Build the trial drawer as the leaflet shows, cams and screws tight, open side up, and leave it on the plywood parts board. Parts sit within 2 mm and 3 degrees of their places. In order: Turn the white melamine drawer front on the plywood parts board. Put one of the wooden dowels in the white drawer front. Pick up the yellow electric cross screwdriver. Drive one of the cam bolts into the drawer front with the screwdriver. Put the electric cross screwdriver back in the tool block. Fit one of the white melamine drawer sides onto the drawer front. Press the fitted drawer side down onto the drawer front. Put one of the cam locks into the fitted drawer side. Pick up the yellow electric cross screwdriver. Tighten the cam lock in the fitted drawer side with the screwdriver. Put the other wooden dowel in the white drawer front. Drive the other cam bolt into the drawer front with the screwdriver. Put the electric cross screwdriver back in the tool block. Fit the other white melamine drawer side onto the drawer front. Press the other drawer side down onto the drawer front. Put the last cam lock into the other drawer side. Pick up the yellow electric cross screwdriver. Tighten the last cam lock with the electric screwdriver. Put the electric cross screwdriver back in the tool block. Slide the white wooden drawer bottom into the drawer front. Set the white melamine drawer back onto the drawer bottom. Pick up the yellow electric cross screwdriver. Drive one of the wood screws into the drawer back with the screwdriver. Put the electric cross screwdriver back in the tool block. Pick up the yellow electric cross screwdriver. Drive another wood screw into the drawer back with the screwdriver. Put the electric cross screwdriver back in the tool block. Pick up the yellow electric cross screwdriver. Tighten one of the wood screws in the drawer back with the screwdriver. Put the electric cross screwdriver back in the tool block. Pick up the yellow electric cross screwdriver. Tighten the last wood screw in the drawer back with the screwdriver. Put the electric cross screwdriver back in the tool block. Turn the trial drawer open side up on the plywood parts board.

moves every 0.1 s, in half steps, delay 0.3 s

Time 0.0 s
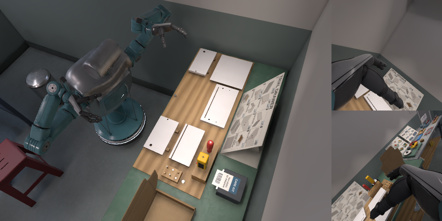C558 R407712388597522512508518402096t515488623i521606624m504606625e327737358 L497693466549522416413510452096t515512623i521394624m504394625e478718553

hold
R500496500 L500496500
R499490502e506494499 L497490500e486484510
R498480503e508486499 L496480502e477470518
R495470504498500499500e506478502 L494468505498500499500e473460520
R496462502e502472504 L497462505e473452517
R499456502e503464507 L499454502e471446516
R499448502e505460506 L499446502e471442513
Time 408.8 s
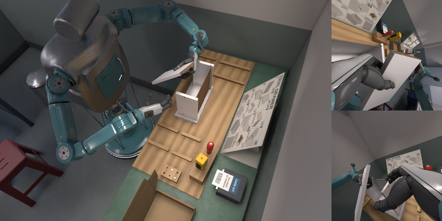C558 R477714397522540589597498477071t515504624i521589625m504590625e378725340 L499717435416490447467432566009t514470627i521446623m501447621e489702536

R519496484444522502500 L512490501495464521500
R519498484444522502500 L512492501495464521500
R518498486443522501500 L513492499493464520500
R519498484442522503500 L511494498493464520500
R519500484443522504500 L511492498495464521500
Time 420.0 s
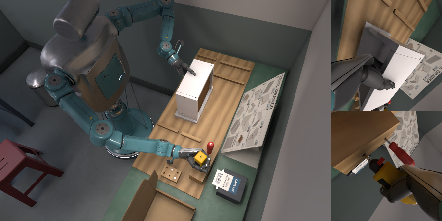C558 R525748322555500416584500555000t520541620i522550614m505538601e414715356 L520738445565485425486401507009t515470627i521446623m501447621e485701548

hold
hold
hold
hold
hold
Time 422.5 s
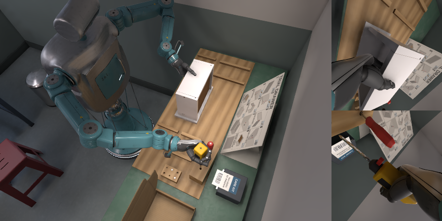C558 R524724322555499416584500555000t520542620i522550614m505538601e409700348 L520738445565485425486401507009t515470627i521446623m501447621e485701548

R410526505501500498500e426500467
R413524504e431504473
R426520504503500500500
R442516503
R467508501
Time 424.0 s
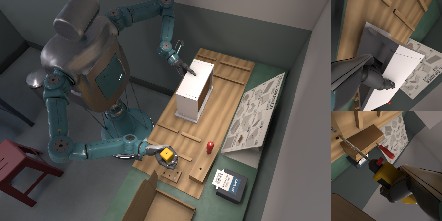C558 R490738323555504417583497555000t520542620i522550614m505538601e380703334 L520738445565486425486401507009t515470627i521446623m501447621e485701548

hold
R502500501502500501500
R502502501
hold
R500502500
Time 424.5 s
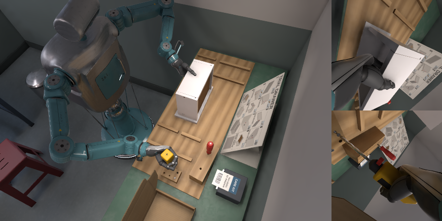C558 R490740323555504417583498555000t520542620i522550614m505538601e380704334 L520738445565486425486401507009t515470627i521446623m501447621e485701548

R500502500
hold
hold
hold
R500502500
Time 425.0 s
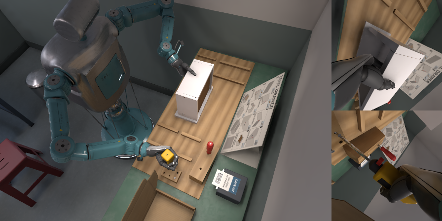C558 R490741323555505417583498555000t520542620i522550614m505538601e381704334 L520738445565486425486401507009t515470627i521446623m501447621e485701548

R500506500
hold
hold
hold
hold
hold
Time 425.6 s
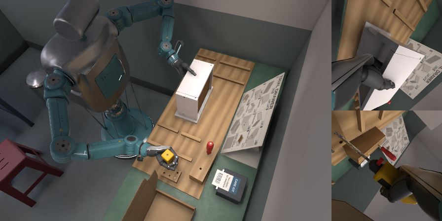C558 R490741323555505417583497555000t520542620i522550614m505538601e381705335 L520738445565485425486401507009t515470627i521446623m501447621e485701548

hold
R498506499
hold
hold
hold
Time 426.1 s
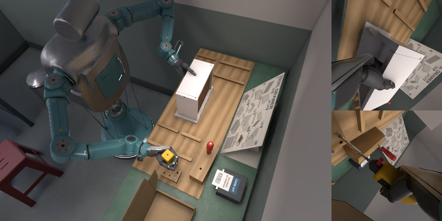C558 R490741323555505417583498555000t520542620i522550614m505538601e381705335 L520738445565485425486401507009t515470627i521446623m501447621e485701548

hold
hold
hold
hold
R499502502
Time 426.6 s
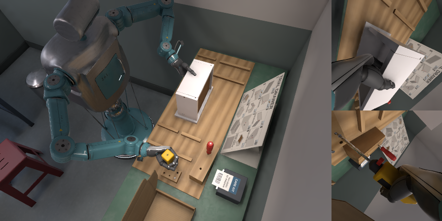C558 R490741323555505417583498555000t520542620i522550614m505538601e381705335 L520738445565485425486401507009t515470627i521446623m501447621e485701548

R499498502
R499494502
R500490500
R500484500
R500482500e501486498
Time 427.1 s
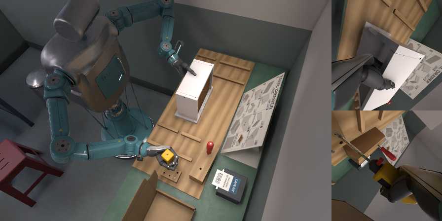C558 R490741323555506417583498555000t520542620i522550614m505538601e381704335 L520738445565486425486401507009t515470627i521446623m501447621e485701548

R500480500
R500480500
R499476502
R499472502
R500470500
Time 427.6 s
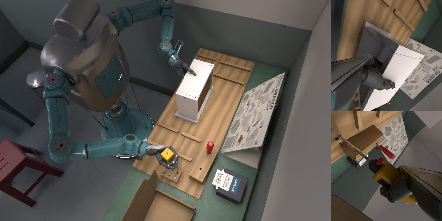C558 R490737323555505417583498555000t520542620i522550614m505538601e380702334 L520738445565485425486401507009t515470627i521446623m501447621e485701548

R498472499
R497482500
hold
hold
hold
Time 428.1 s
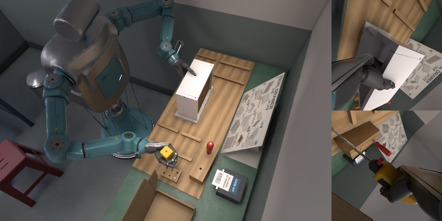C558 R490731323555505417583498555000t520542620i522550614m505538601e379699333 L520738445565485425486401507009t515470627i521446623m501447621e485701548

R500488500
R500478503503500500500
R498486513520504497500
R496504527536510494500
R494514533546512491500e510502503
R494514533546512491500e510504503
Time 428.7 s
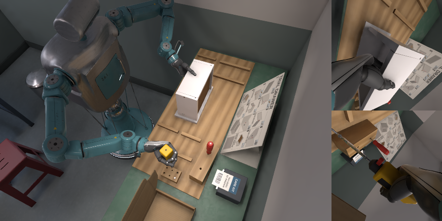C558 R490728324555506417584496555000t520542620i522550614m505538601e378698333 L520738445565485425486401507009t515470627i521446623m501447621e485701548

R494512533546510491500e506508502
R494514533546510491500e508510503
R493512530547512489500e508506503
R493512530546512491500
R493512530544510490500
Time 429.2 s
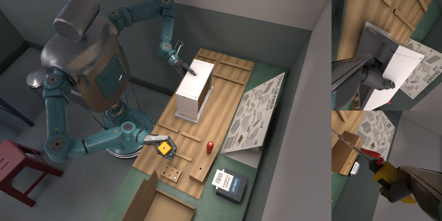C558 R489732332548536420587470539000t520542620i522550614m505538601e380699334 L520738445565486425486401507009t515470627i521446623m501447621e485701548

R493514530544510490500
R493514530546512491500
R493514530546510491500
R493514530546510491500
R492516529546512491500e499510502
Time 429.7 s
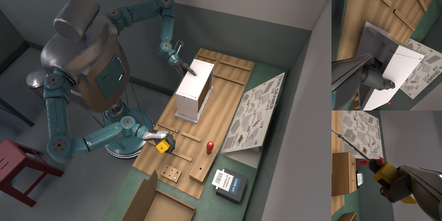C558 R487737340545562436586450513000t520542620i522550614m505538601e381702334 L520738445565486425486401507009t515470627i521446623m501447621e485701548

R492516529547512489500e499510502
R493514527545510488500e496512502
R495516531544510490500e496518502
R498514538542510493500e508516506
R508510547531506495500e520518510
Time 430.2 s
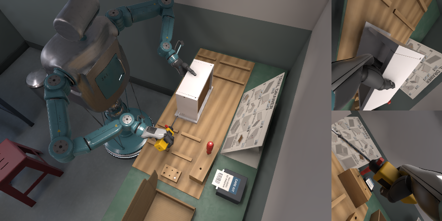C558 R485743349547580462581444481000t520542620i522550614m505538601e380706335 L520738445565486425486401507009t515470627i521446623m501447621e485701548

R516504550517504497500e532516513
R513500534e527508510
Re510500503
R499498502
R497498500501500498500
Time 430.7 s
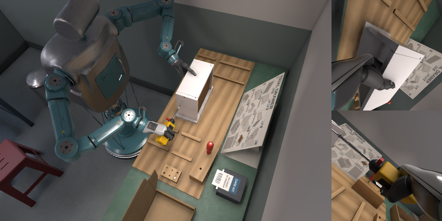C558 R487746361549585481576447461000t520542620i522550614m505538601e384711337 L520738445565485426486401507009t515470627i521446623m501447621e485701548

hold
R500498500
hold
hold
R504496505
R507496510499498502500
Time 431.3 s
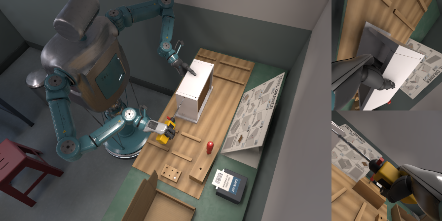C558 R487746361550585481575447461000t520542620i522550614m505538601e385711337 L520738445565485425486401507009t515470627i521446623m501447621e485701548

R506496509
hold
hold
hold
hold
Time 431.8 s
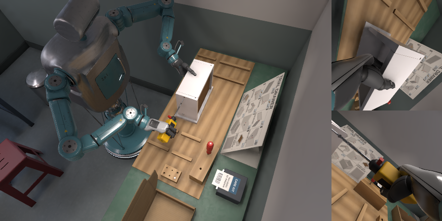C558 R488746363549585481576447462000t520542620i522550614m505538601e387711338 L520738445565486425486401507009t515470627i521446623m501447621e485701548

R499498502 L500500500
R500496503
R502496504
R502496504
R501498506
R501498506
R501498506
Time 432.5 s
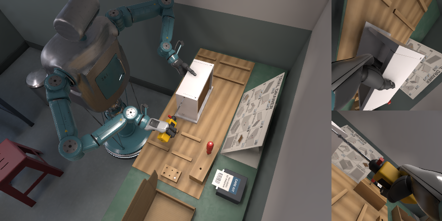C558 R489746363549585481576447462000t520542620i522550614m505538601e387711338 L520738445565485425486401507009t515470627i521446623m501447621e485701548

R501498506
R503498507
R503498507
R503498507
R503498507
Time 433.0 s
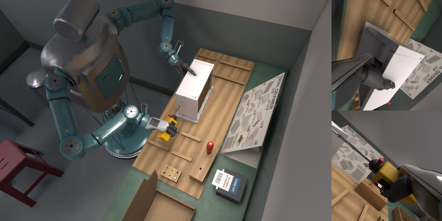C558 R489746365549585481576447462000t520542620i522550614m505538601e388711338 L520738445565486425486401507009t515470627i521446623m501447621e485701548

R503498507
R503498507
hold
hold
hold
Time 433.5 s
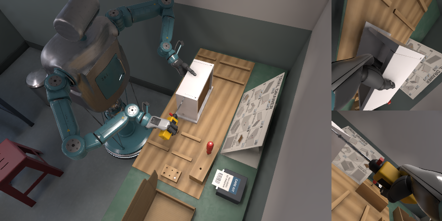C558 R490746366549585481576447462000t520542620i522550614m505538601e390712339 L520738445565486425486401507009t515470627i521446623m501447621e485701548

R498500503
R498502503 L498500499
R499502504
L497498498
R500498503 L498498496
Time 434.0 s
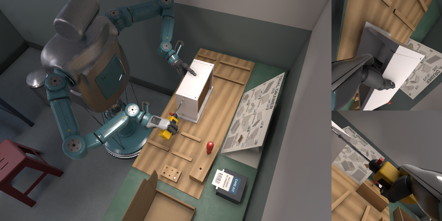C558 R490746367549585481576447462000t520542620i522550614m505538601e390712339 L520738445565485426486401507009t515470627i521446623m501447621e485701548

R500498503 L498498496
L498498496500500500500
hold
hold
hold
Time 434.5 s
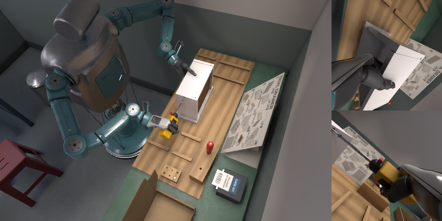C558 R491746368549585481576447462000t520542620i522550614m505538601e391713340 L520738444565486426486401507009t515470627i521446623m501447621e485701547

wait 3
R498498499
hold
hold
R499496502 L498498499
hold
R500496503
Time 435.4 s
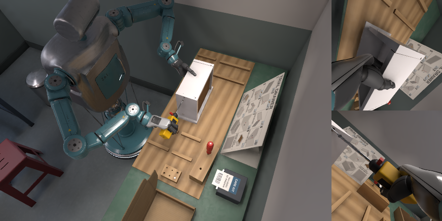C558 R490746368549585481576447462000t520542620i522550614m505538601e391713340 L520738444565486426486401506009t515470627i521446623m501447621e485701547

R500498503
R502498504 L498498496
R501498506
L496498495
hold
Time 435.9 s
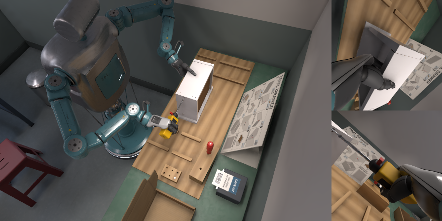C558 R491746368549585481576447462000t520542620i522550614m505538601e391713340 L520738444565486426486401506009t515470627i521446623m501447621e485701547

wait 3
R503500507
R506500509 L496498495
R506500512e515496506 L496498492
R507500515e515496506 L494498491
Re514502508 L494498488
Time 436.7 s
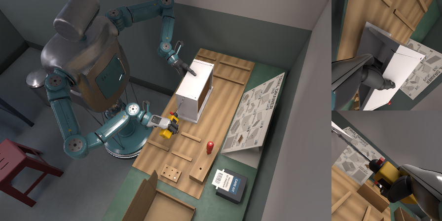C558 R491746368550585481576447461000t520542620i522550614m505538601e391713340 L520738444566486426486401506009t515470627i521446623m501447621e485701547

R506498516
hold
hold
L492498487
R506498516
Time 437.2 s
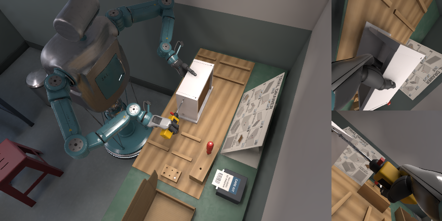C558 R492747368550585482575447461000t520542620i522550614m505538601e392713340 L520738444566486426486401506009t517471627i521446623m502447620e485701547

hold
hold
hold
R504498518
hold
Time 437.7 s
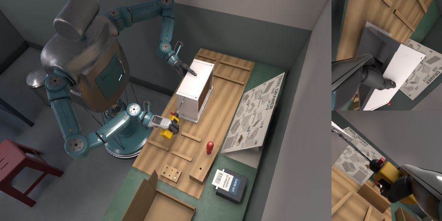C558 R492747368550585482575447461000t520542620i522550614m505538601e392713340 L520738444566486426485401506009t517471627i521446623m502447620e485701546

hold
hold
hold
R504496518
hold
